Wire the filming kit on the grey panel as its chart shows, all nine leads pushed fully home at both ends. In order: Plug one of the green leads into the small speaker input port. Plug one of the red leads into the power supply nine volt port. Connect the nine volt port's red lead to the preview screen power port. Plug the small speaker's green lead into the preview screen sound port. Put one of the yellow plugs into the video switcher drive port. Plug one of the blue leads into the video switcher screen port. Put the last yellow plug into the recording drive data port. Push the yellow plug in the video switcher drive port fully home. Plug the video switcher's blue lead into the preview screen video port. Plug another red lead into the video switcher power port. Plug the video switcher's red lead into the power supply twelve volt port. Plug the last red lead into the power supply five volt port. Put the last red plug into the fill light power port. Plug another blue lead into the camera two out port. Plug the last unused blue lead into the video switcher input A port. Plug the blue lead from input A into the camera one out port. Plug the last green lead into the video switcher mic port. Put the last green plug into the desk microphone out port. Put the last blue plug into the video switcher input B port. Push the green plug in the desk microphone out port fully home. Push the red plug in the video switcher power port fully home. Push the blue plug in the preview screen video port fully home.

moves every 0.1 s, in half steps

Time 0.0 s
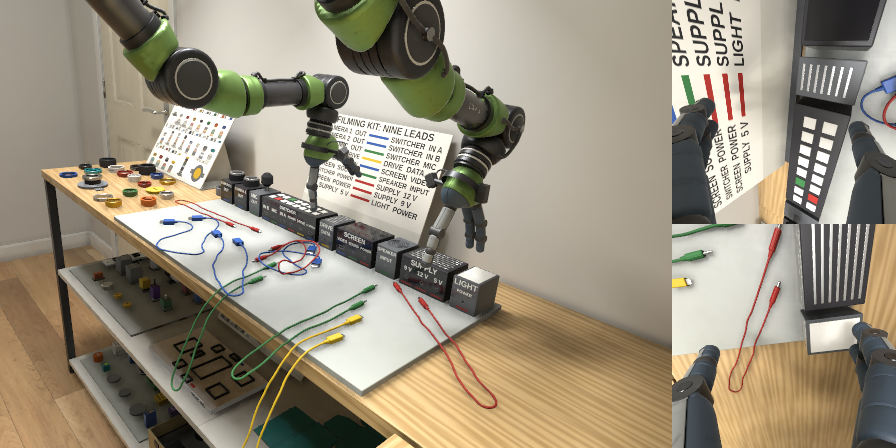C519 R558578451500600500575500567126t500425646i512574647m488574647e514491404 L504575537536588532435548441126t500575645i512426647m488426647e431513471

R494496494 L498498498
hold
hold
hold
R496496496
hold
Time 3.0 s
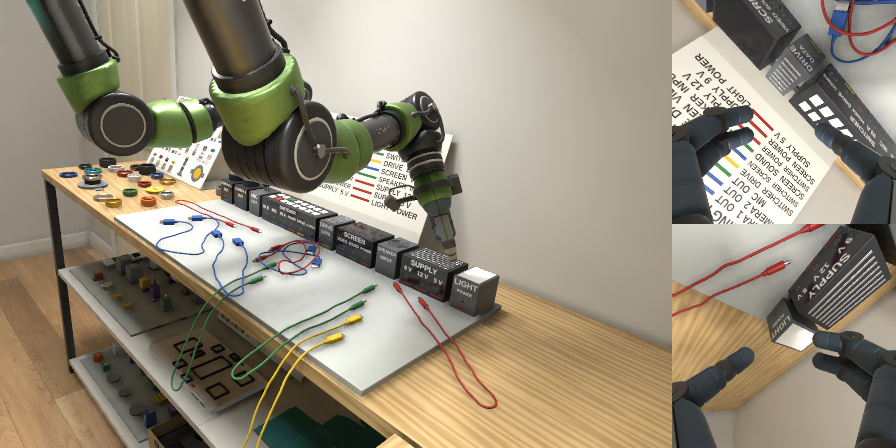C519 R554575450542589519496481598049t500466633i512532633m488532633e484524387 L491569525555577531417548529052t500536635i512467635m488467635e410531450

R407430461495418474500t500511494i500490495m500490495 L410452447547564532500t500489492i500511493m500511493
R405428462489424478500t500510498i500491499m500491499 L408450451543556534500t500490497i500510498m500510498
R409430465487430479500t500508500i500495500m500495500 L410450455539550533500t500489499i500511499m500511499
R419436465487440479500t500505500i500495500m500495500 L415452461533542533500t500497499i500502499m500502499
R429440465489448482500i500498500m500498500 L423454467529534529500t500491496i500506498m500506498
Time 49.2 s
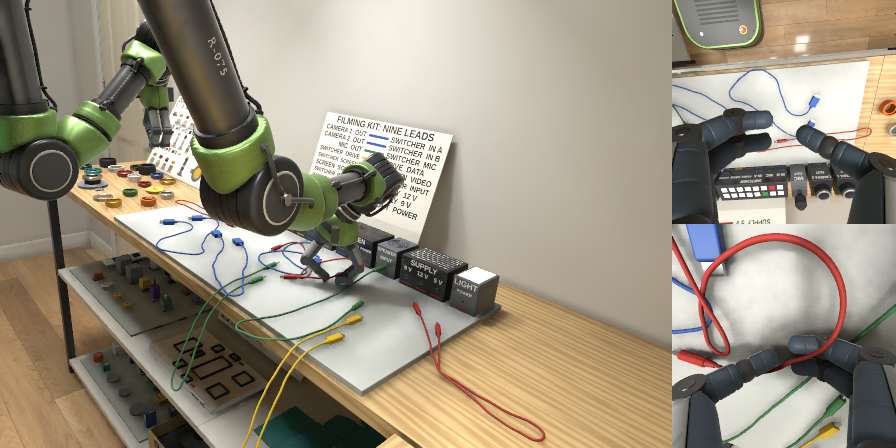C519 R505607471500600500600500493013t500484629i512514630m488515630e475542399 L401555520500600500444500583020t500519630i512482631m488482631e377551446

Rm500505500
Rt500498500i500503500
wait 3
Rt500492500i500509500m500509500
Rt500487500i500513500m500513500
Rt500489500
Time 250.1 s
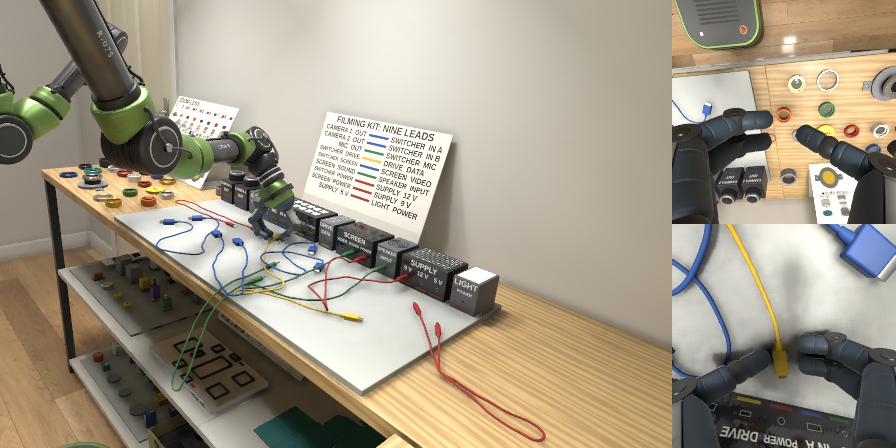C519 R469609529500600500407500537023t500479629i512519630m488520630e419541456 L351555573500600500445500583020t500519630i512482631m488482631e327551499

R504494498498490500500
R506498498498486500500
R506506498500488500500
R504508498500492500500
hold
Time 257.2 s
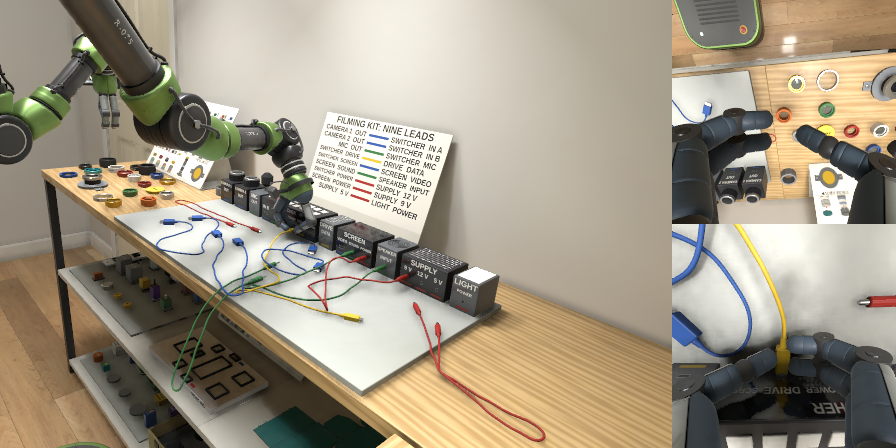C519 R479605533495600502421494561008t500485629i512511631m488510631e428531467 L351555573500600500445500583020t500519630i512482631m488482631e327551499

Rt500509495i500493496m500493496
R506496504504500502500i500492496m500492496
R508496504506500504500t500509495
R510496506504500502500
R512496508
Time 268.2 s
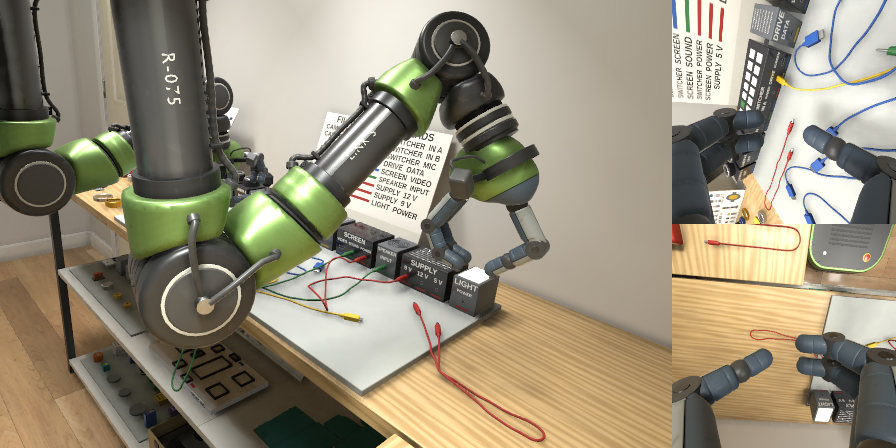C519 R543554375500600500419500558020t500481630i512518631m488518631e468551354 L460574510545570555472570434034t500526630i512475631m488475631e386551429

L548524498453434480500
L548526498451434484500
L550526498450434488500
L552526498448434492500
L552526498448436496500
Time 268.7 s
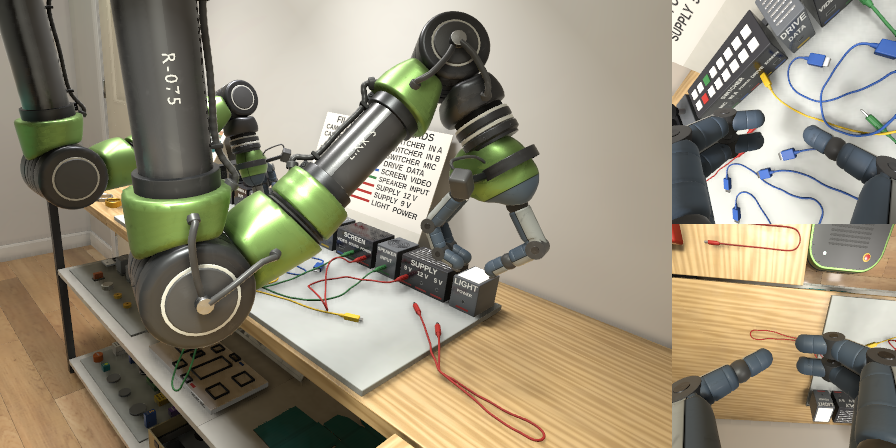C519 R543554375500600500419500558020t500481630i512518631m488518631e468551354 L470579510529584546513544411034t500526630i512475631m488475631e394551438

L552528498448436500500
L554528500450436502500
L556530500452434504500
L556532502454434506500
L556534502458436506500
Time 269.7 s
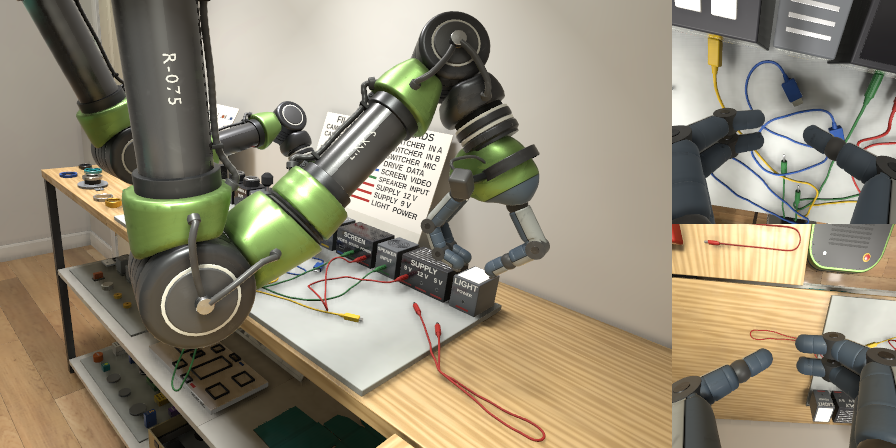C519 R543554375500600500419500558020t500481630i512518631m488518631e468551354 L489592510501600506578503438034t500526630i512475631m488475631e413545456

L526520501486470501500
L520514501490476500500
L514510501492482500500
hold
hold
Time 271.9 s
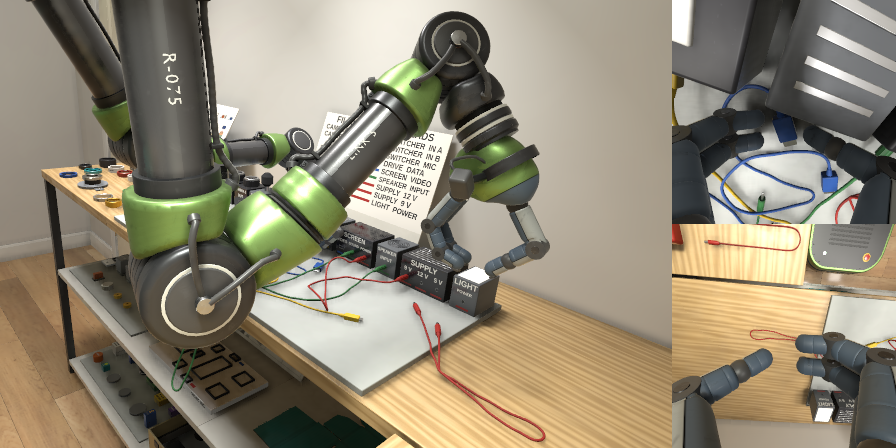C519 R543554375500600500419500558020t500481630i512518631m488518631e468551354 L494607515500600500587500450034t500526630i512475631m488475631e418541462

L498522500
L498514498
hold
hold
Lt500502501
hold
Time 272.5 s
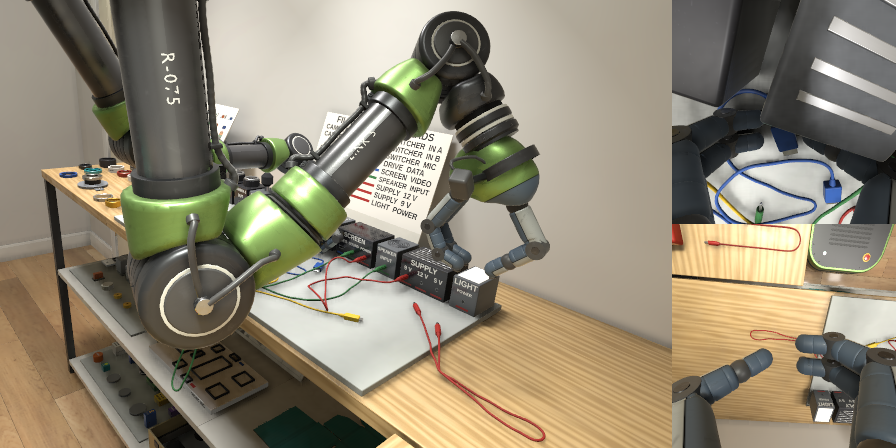C519 R543554375500600500419500558020t500481630i512518631m488518631e468551354 L494609515500600500587500450033t500525628i512475631m488475631e418541462

hold
Lt500497501i500505500m500505500
hold
Lt500496501i500505500m500505500
Lt500496501i500505500m500505500
Lt500496501i500505500m500505500
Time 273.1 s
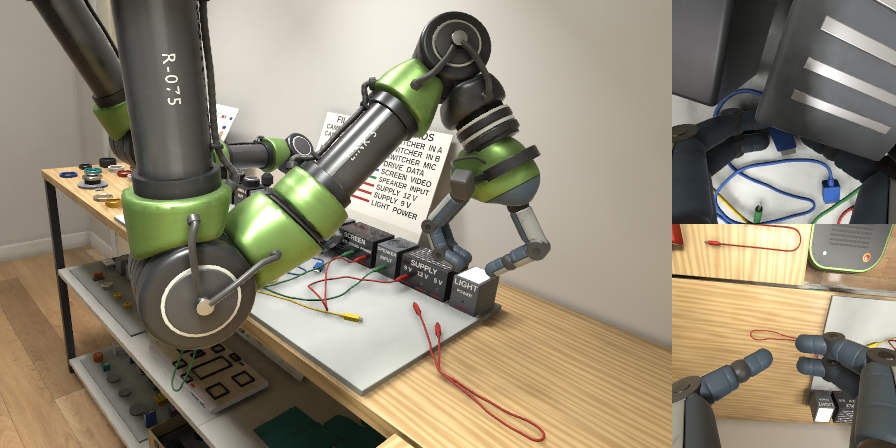C519 R543554375500600500419500558020t500481630i512518631m488518631e468551354 L494609514501600500587500450025t500523629i512481631m488481630e418541462

Lt500496500i500505500m500505500
Lt500495500i500505500m500505500
Li500505500m500505500
Lt500495500i500505500m500505500
Li500505500m500505500
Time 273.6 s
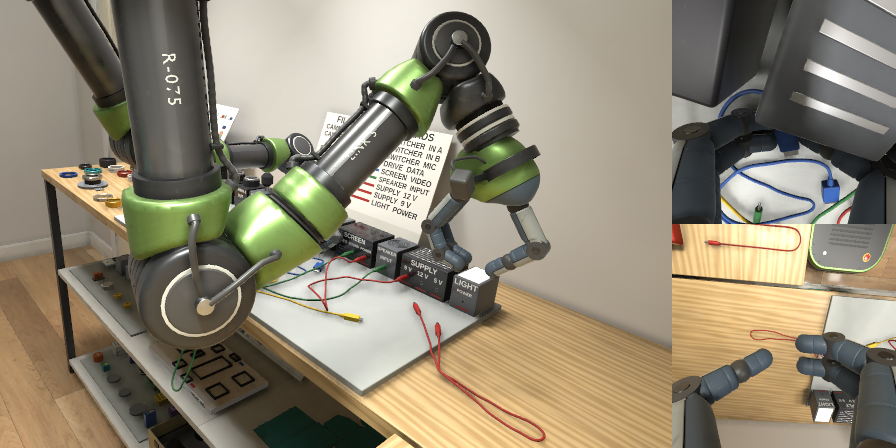C519 R543554375500600500419500558020t500481630i512518631m488518631e468551354 L494609514501600500587499450015t500520629i512488631m488488631e418541462

Lt500500501i500501500m500501500
Lt500498499i500501499m500501499
Lt500494498i500503498m500504498
Lt500493497i500505497m500505497
L494504500i500504498m500504498
L494498500
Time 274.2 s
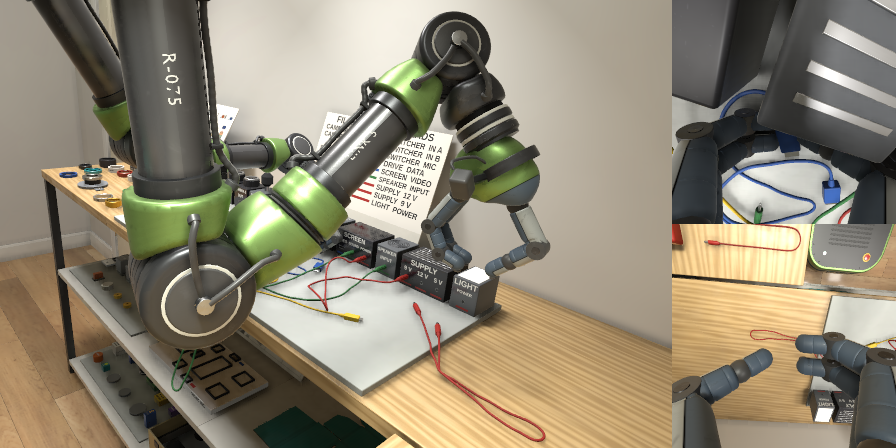C519 R543554375500600500419500558020t500481630i512518631m488518631e468551354 L494609515501600500587500450013t500520628i512490630m488489630e418541462

L494488500
L496480500
L498468500
L498458498
L498454498
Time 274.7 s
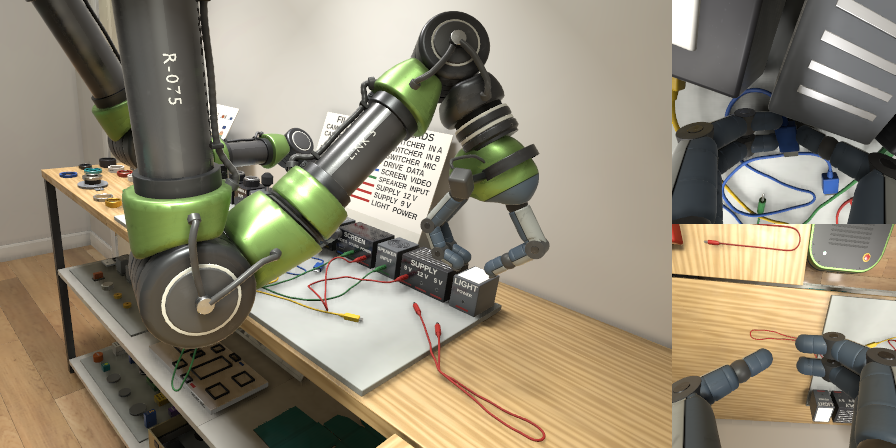C519 R543554375500600500419500558020t500481630i512518631m488518631e468551354 L493606515500600500587500450012t500519628i512490630m488489631e418541462

L498452498
L498460498
hold
hold
hold
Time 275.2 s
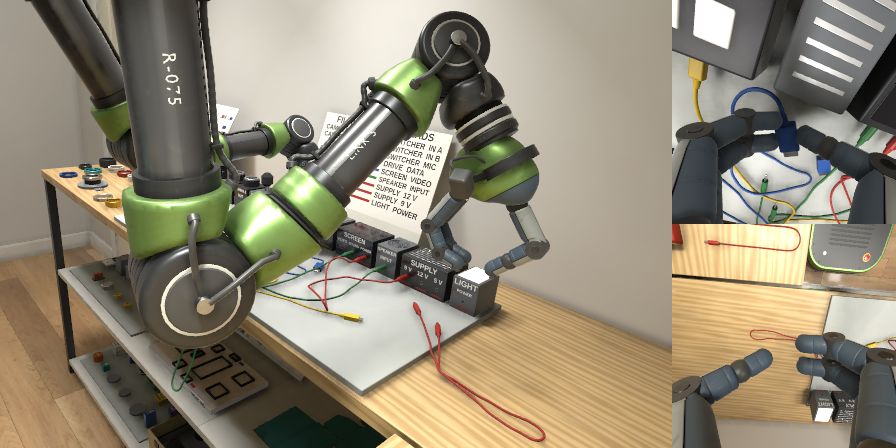C519 R543554375500600500419500558020t500481630i512518631m488518631e468551354 L493599515500600500587500450012t500519628i512490630m488489631e417541461

hold
L496496498502510500500
L492494496506520502500
L486492491510534502500
L482490489512544502500
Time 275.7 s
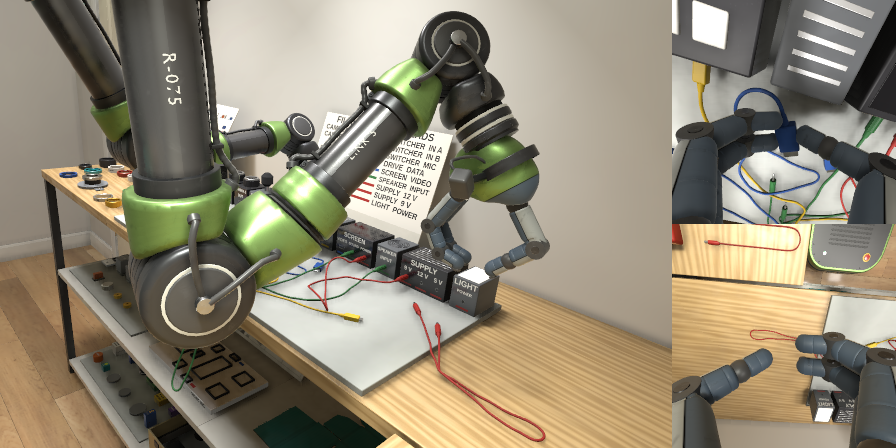C519 R543554375500600500419500558020t500481630i512518631m488518631e468551354 L492598514499600504581503441012t500519628i512490630m488489631e418542461

L478490487514556503500
L476488487516564501500
L476488487520572501500
L476490487522574499500
L478492489526576497500
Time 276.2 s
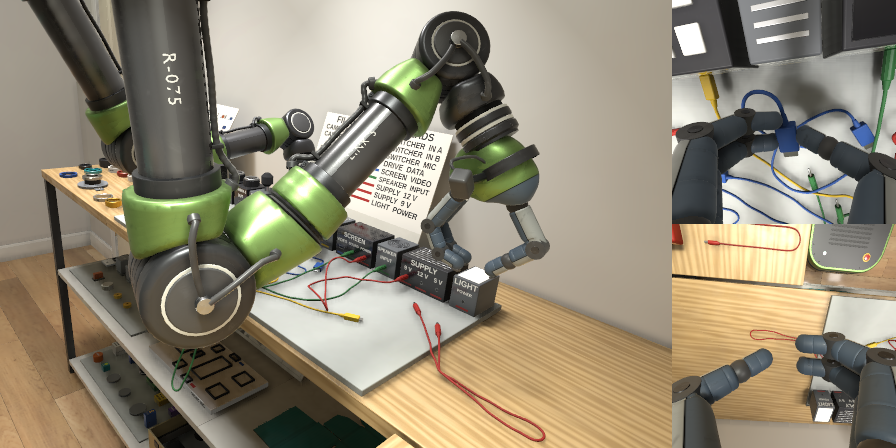C519 R543554375500600500419500558020t500481630i512518631m488518631e468551354 L488596512504599516548512413012t500519628i512490630m488489631e416543459

L480494491528576497500
L482496493530576495500
L484496495532576495500
L486498499534576495500
L488498500536574497500
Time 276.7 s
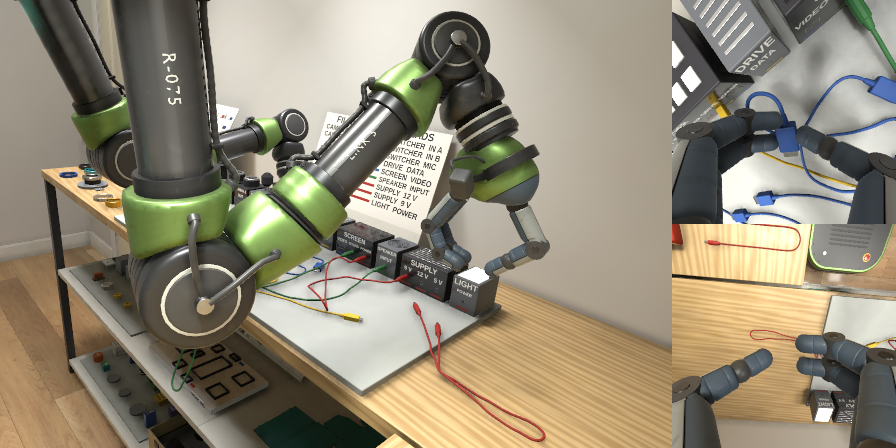C519 R543554375500600500419500558020t500481630i512518631m488518631e468551354 L486596512519593531501532405012t500519628i512490630m488489631e412546454

L488498502536574499500
L488498502536574501500
L488498502534576505500
L490498502532576507500
L488498502530576511500
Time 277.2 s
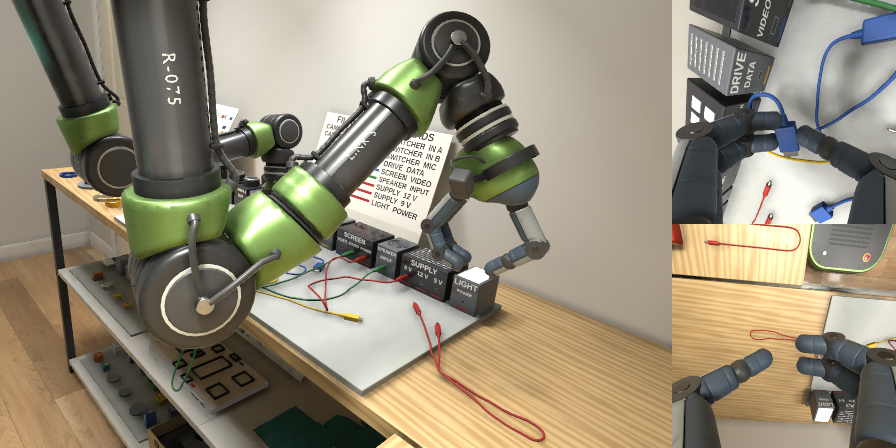C519 R543554375500600500419500558020t500481630i512518631m488518631e468551354 L484595513536586538456551426012t500519628i512490630m488489631e408548449

L488500502528576513500
L486500499525576517500t500496499
L486500499523576521500i500502499m500503498
L484500497519576525500i500503498m500504498
L484500499517576529500t500495498
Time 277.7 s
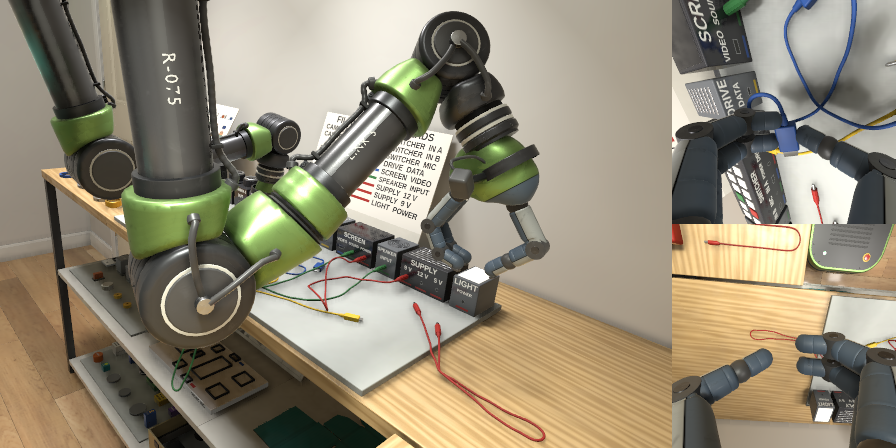C519 R543554375500600500419500558020t500481630i512518631m488518631e468551354 L482596513543585530421552467012t500519629i512490630m488489631e406548446

L482500499513576530500i500504498
L482500499509576532500
L482500499507574532500
L484500499505574534500
L486500499503574534500
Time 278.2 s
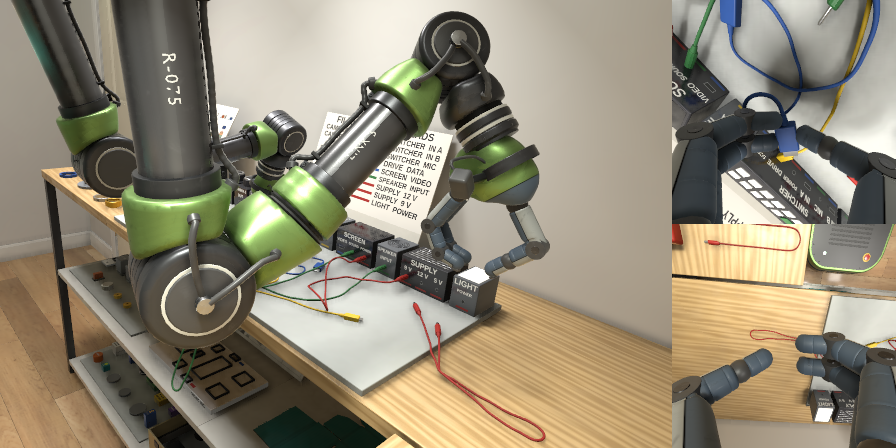C519 R543554375500600500419500558020t500481630i512518631m488518631e468551354 L479596513536592515407534514012t500519629i512490630m488489631e408548447

L488500500501576534500
L490502502499576532500
L492504504499576530500
L496506506501576528500
L498508508501574526500
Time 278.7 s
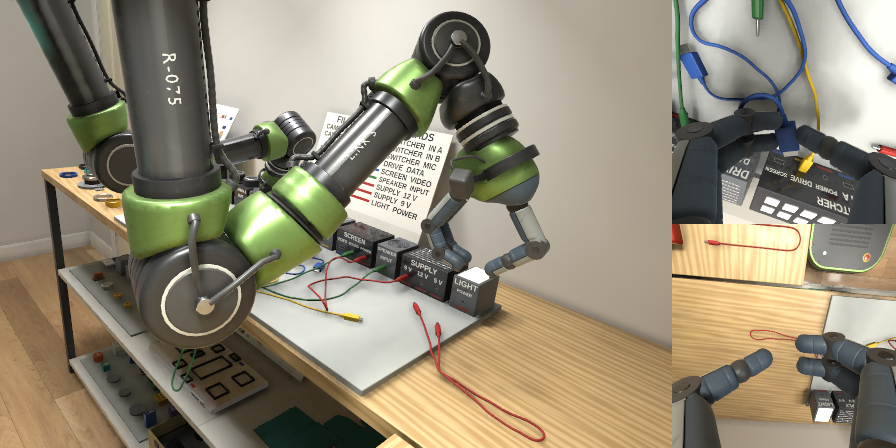C519 R543554375500600500419500558020t500481630i512518631m488518631e468551354 L477597513519598500421516560012t500519629i512490630m488489631e412547450

L500510508501570522500
L502512510501564520500
L505514514503554516500i500503498
L509520516504542512500t500496499i500502499m500503498
L515524521502526508500
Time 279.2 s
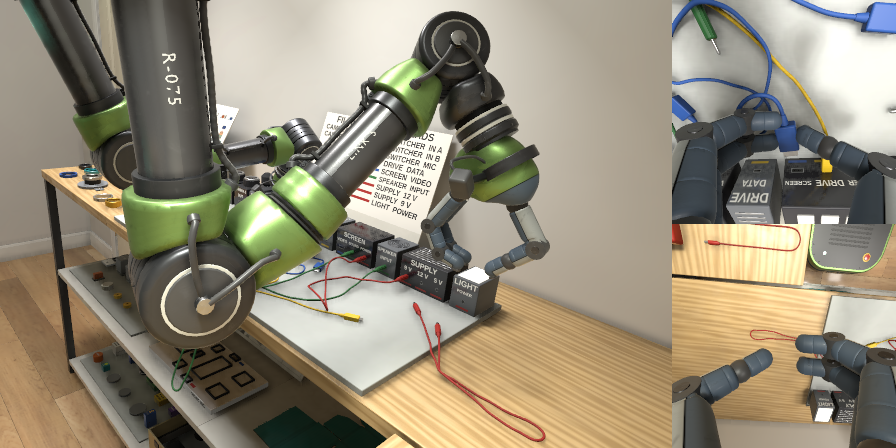C519 R543554375500600500419500558020t500481630i512518631m488518631e468551354 L478600516506600496448507585013t500519629i512489630m488489631e414546451

L519528521502516504500
L519524521m500504498
L517520517
L510512510
L504506506
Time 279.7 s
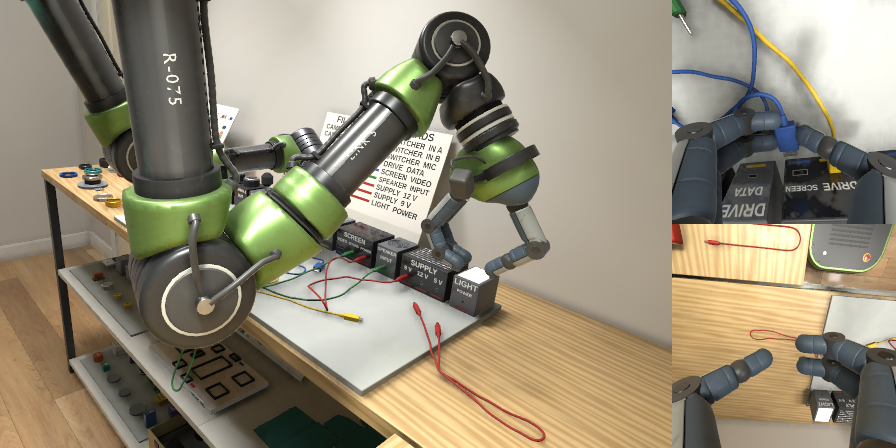C519 R543554375500600500419500558020t500481630i512518631m488518631e468551354 L482605519505600496453506588013t500518629i512489631m488488631e418544454

hold
hold
hold
L502500508500502498500
L505502518502502498500
L513502524
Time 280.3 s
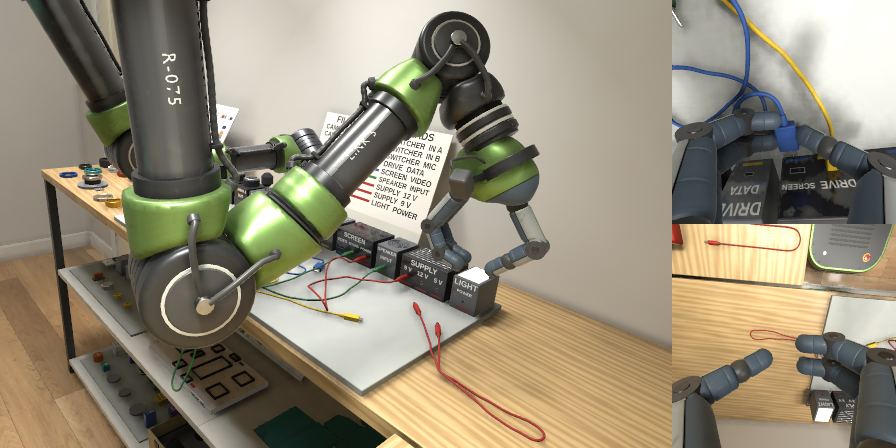C519 R543554375500600500419500558020t500481630i512518631m488518631e468551354 L482605521505600497453505588013t500518629i512489631m488488631e418543454

L517500525
L517498521
L515498517
L510498512
L508498510
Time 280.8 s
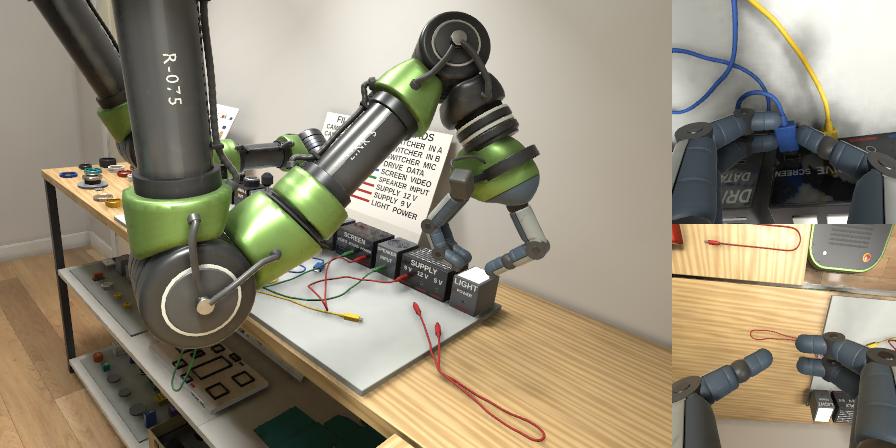C519 R543554375500600500419500558020t500481630i512518631m488518631e468551354 L486605525506600497453505588013t500518629i512489631m488488631e422541458

L506498508
L506498506
L506498506
L508498508t500496498i500504498
Lm500505498
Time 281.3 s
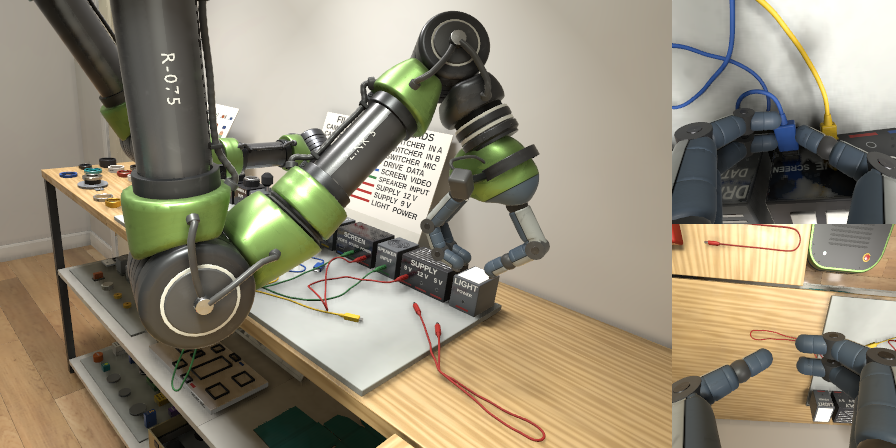C519 R542554375500600500419500558020t500481630i512518631m488518631e468551354 L486605526505600497453505588012t500518629i512489631m488488631e424540459

Lt500495498i500505498
Lt500495498
hold
Lm500506497
hold
Lt500494497i500506497m500507497
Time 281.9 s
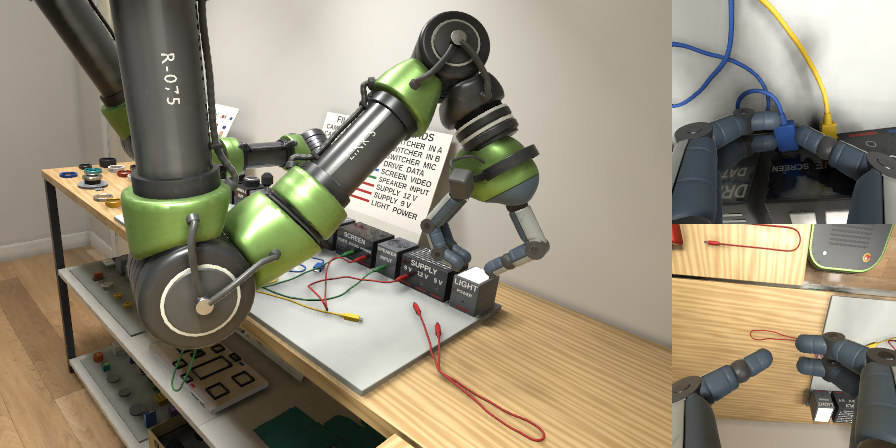C519 R543554375500600500419500558020t500481630i512518631m488518631e468551354 L487605526505600497453505588012t500518629i512489631m488488631e424540459

Lt500488493i500510494m500511494
Lt500484489i500514492m500514491
L506496506498502498500m500515491
L508494508498504496500
L510492510496506494500t500485491
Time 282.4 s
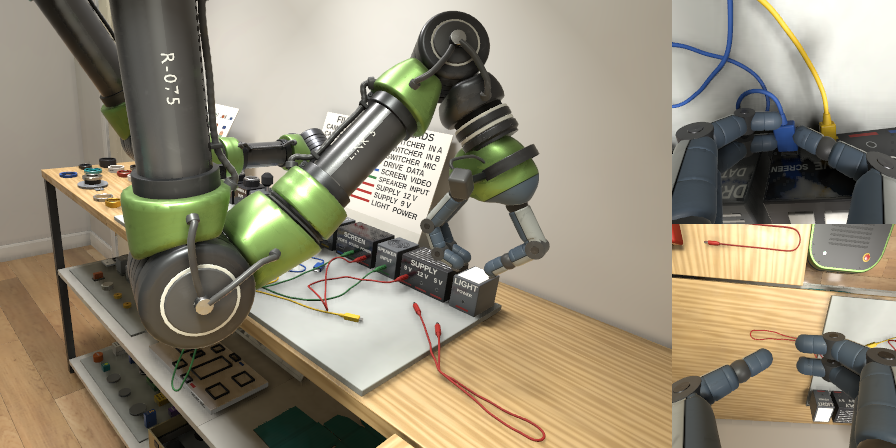C519 R542554375500600500419500558020t500481630i512518631m488518631e468551354 L486605526506600496454506588010t500516627i512490630m488488631e424540459

L512492512496506494500
L515494515494506494500
L517494517494506494500
L519494519494506492500
L521494521494508492500
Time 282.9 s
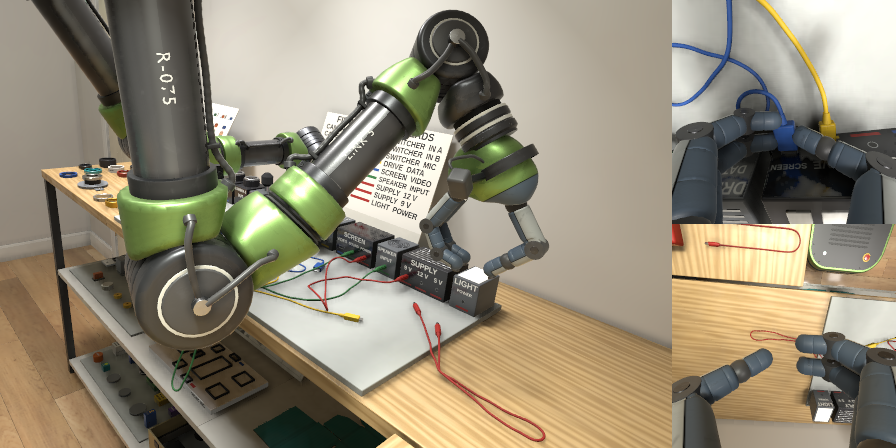C519 R542554375500600500419500558020t500481630i512518631m488518631e468551354 L487605526510599494455510589010t500516627i512489630m488488631e423539460

L519494523492510492500
L519492523490512492500
hold
L517494521492510494500
L511496514
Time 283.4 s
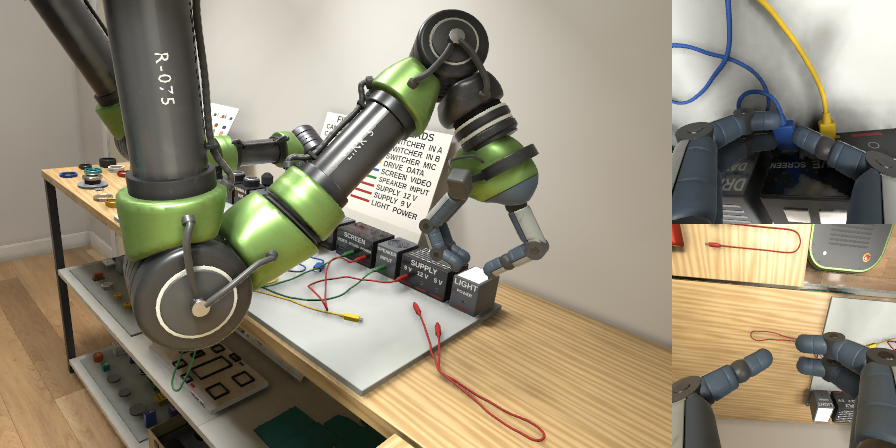C519 R542554374500600500419500558020t500481630i512518631m488518631e468551354 L487605526514599492456513589010t500515627i512489630m488488632e422540460

L506496508
L502496504
L502498502
L502498502
L502498502
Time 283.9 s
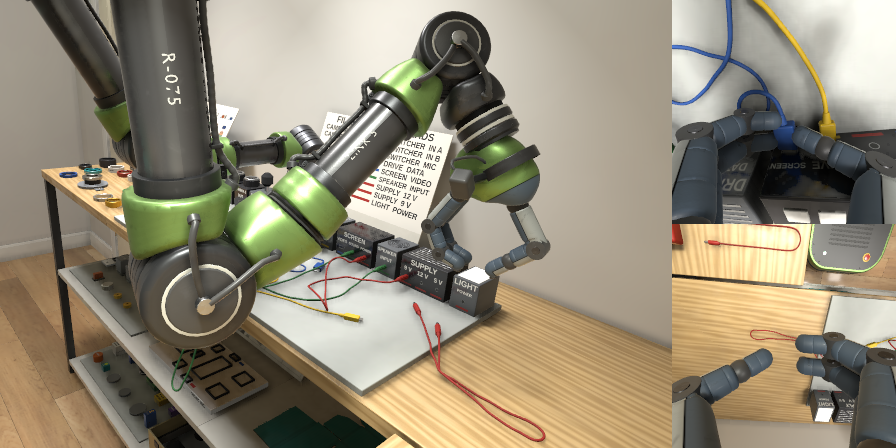C519 R543554375500600500419500558020t500481630i512518631m488518631e468551354 L487605526515599491457514589010t500516628i512489630m488488632e421541459

hold
hold
L502498500
L502500500496506502500
L506498500504500508500
L508496502509494514500
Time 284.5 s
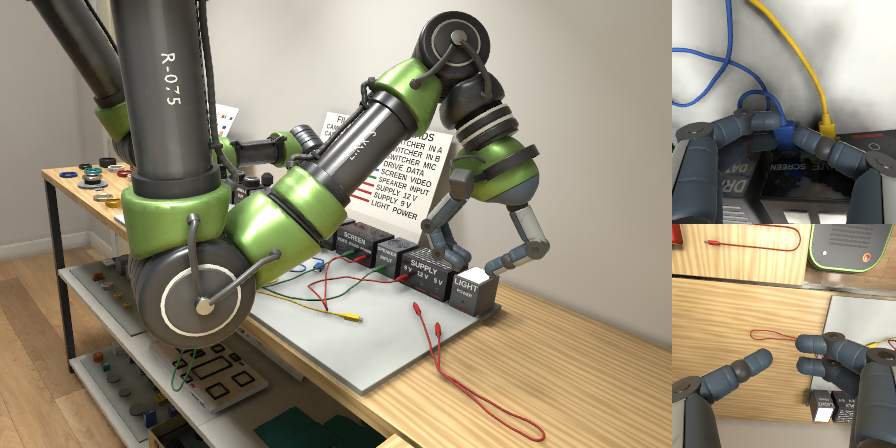C519 R543554375500600500419500558020t500481630i512518631m488518631e468551354 L486605526513599491457514589010t500516627i512489630m488488632e421541459

L512496504508492510500
L514494509502496504500
L514492511496500498500
L516492513494502494500
L517494515492502492500
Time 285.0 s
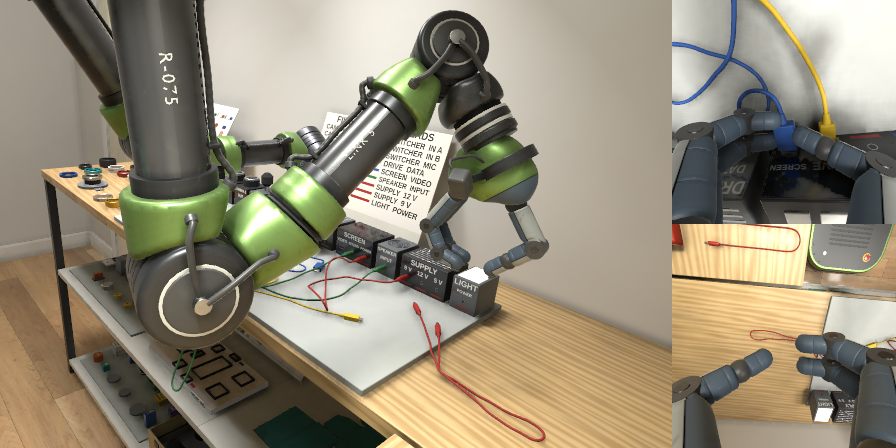C519 R542554375500600500419500558020t500481630i512518631m488518631e468551354 L487605526510599492454511588010t500516627i512489630m488488632e423539460

L519494517492500492500
L521494519492502490500
L523494521492502490500
L521494521488504488500
L519494521486506487500
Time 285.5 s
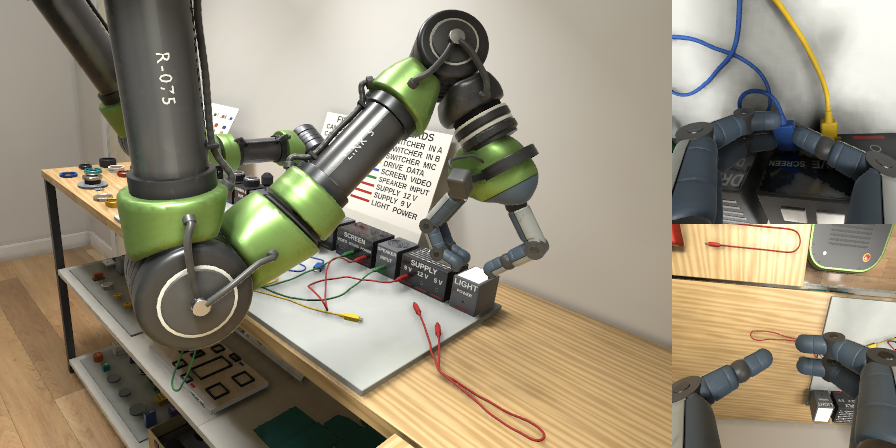C519 R542554375500600500419500558020t500481630i512518631m488518631e468551354 L487605526515598489452517586010t500515627i512489630m488488632e423539462

L519494519486508487500
L517494517
L510496510
L502496502
L498498498
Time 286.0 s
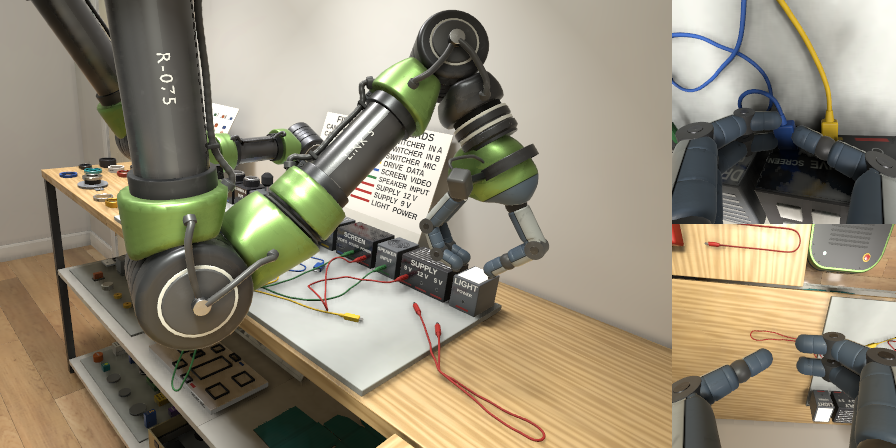C519 R542554375500600500419500558020t500481630i512518631m488518631e468551354 L488605526520597486453523585010t500516628i512489630m488488632e422540462

L496498496
hold
hold
hold
hold
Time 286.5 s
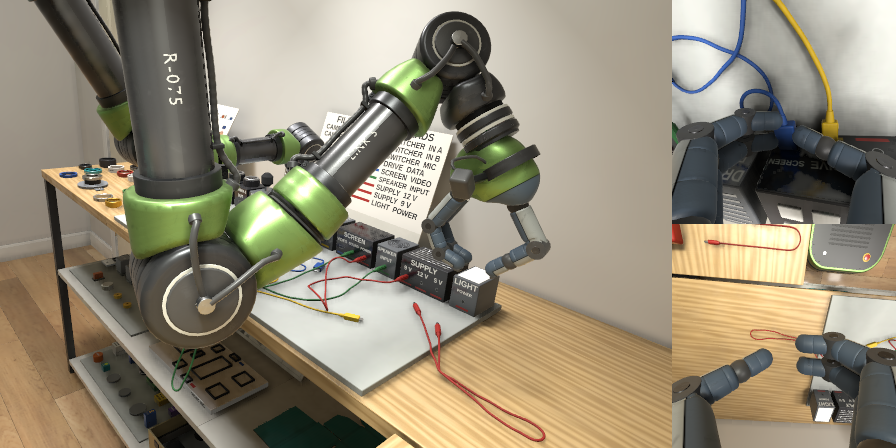C519 R543554375500600500419500558020t500481630i512518631m488518631e468551354 L488605526520597485454523585010t500516628i512490630m488488632e421540461

hold
L498500498494508500500
hold
L498500498494508500500
hold
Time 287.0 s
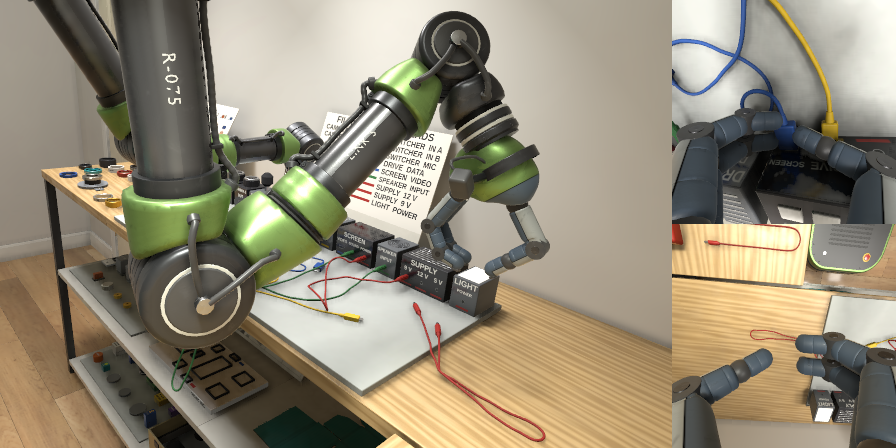C519 R543554375500600500419500558020t500481630i512518631m488518631e468551354 L487605526520597483455524586010t500516628i512490630m488489632e421540461

hold
L498500500498502500500
Lt500489494i500508495m500510493
Lt500498499i500497499m500499497
Lt500505501i500490500m500492498
Lt500506502i500490501m500492498
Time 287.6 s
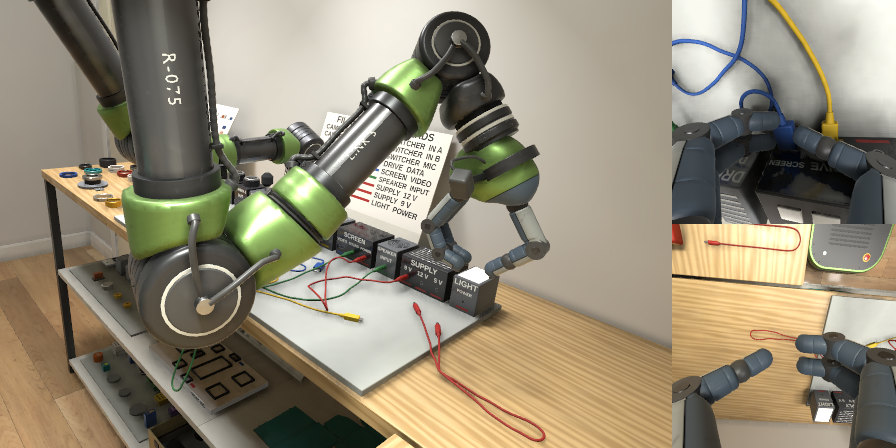C519 R543554375500600500419500558020t500481630i512518631m488518631e468551354 L487605526520597483454524586014t500517628i512487630m488485631e421540462

L500500500t500507502i500491501m500492499
Li500496500m500496500
Lt500506502i500499500m500499500
Lt500507503
hold
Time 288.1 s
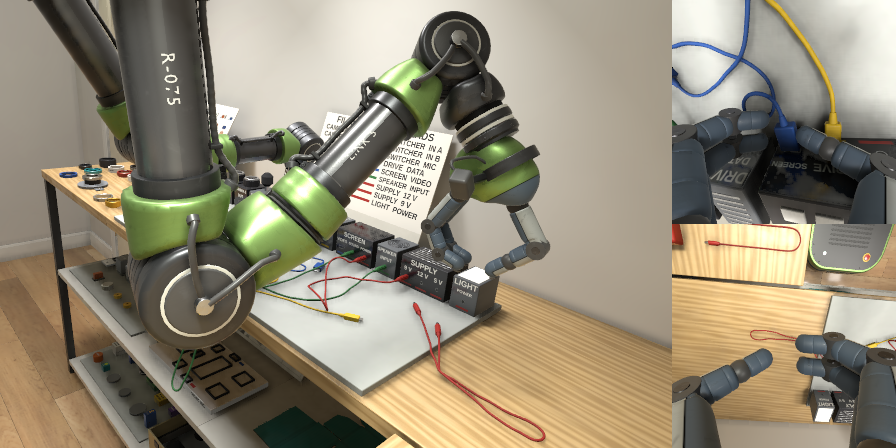C519 R543554375500600500419500558020t500481630i512518631m488518631e468551354 L487605525520596483455525586024t500520628i512479630m488479630e421540462

Lt500507503
Lt500507503
hold
Lt500507503
Lt500507503
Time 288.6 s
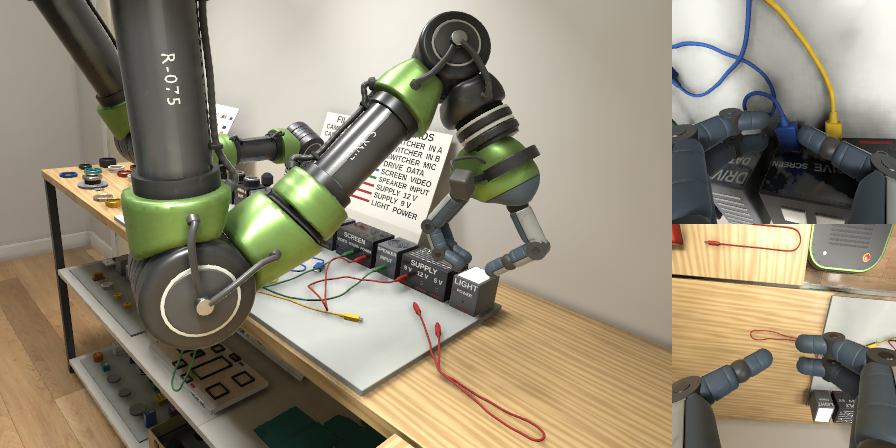C519 R543554375500600500419500558020t500481630i512518631m488518631e468551354 L487604525520596483455525586024t500521629i512479630m488479630e421540462

hold
Lt500507503
L498500504502500502500
L498502506508490512500t500508503
L498504506517476525500
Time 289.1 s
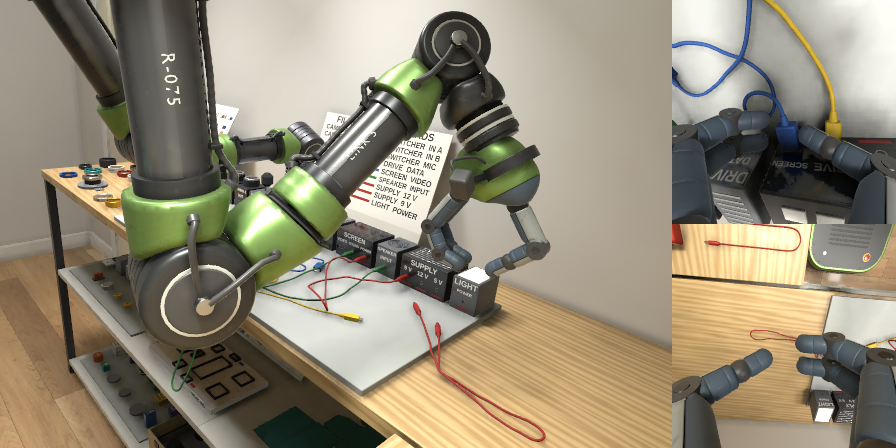C519 R543554375500600500419500558020t500481630i512518631m488518631e468551354 L487604525519597484454523586025t500521630i512479630m488479630e421540461

L496506506523466533500
L496508506525462537500
L494506504519470529500t500506502
hold
Lt500504501
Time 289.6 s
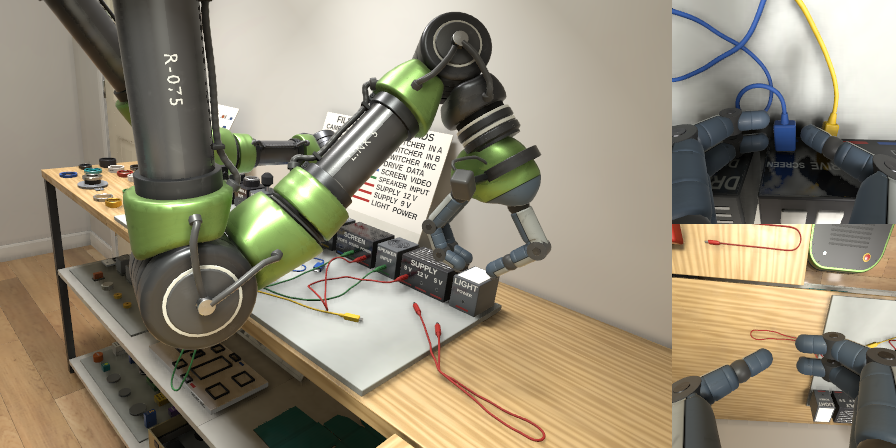C519 R543554375500600500419500558020t500481630i512518631m488518631e468551354 L487605526501600499435501576028t500524630i512479630m488479630e429536462

hold
Lt500503501
Lt500502501
hold
Lt500501501
